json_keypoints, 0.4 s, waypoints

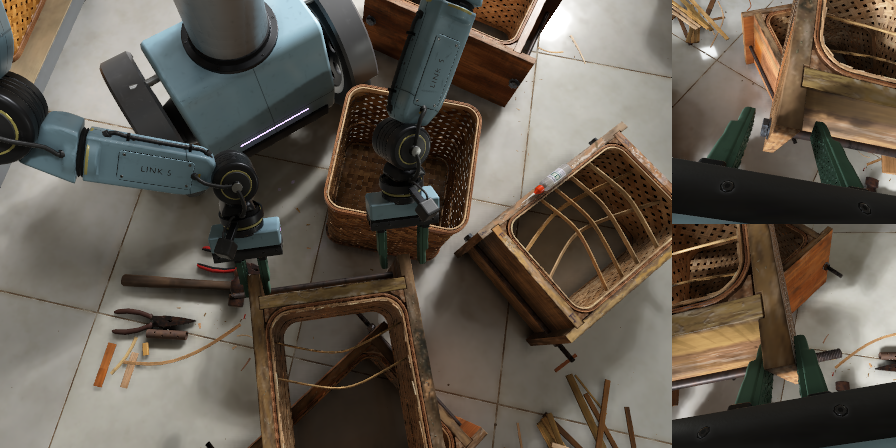R 486 -215 373, 65 -29 -70, -42 -91 0, 21. L 579 23 389, 64 -30 -71, -42 -91 1, 55. Camera 656 -173 1179, -23 16 -96, 54 84 1
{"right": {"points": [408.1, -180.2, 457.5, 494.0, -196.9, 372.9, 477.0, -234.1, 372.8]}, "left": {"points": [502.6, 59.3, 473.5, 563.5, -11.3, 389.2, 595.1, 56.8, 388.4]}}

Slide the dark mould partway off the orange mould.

{"right": {"points": [405.2, -179.8, 461.4, 486.9, -205.9, 376.9, 478.4, -224.5, 376.8]}, "left": {"points": [520.8, 52.4, 456.9, 581.2, -17.9, 372.0, 612.8, 50.2, 371.3]}}
